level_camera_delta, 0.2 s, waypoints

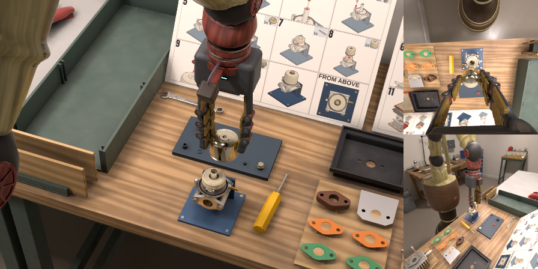R 53 790 771, 1 100 1, -94 1 34, 47. Base. Camera 947, 1 71 70, 100 -2 0

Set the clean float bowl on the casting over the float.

R484528472500500501495 B500501500
